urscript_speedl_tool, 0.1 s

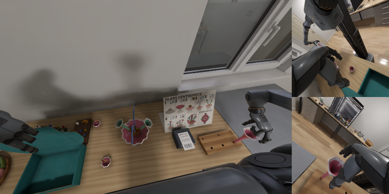R 639 584 246, 4 99 -10, 21 -11 -97, 94, tips 17 -8 123, 29 102 125, 6 102 124, -13 40 66. L -427 382 120, 0 100 -1, -96 0 29, 47, tips 17 -3 124, 27 -89 125, 6 -44 75, -13 -40 66. Base. Head -10 48. Camera 798, 0 74 67, 100 0 0

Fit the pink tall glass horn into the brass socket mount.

speedl(in_tool([0.002, -0.005, 0.072, 0.00, 0.00, 0.00]), a=5) # right
rq_move(7) # right
set_thumb([0.000, 0.000, 0.000]) # right
set_index([0.000, 0.000, 0.000]) # right
set_middle([0.000, 0.000, 0.000]) # right
set_ring([0.000, 0.000, 0.000]) # right
speedl(in_tool([0.000, 0.000, 0.000, 0.00, 0.00, 0.00]), a=5) # left
rq_move(131) # left
set_thumb([0.000, 0.000, 0.000]) # left
set_index([0.000, 0.000, 0.000]) # left
set_middle([0.000, 0.000, 0.000]) # left
set_ring([0.000, 0.000, 0.000]) # left
set_base([0.000, 0.000, 0.00])
set_head([0.00, 0.00])
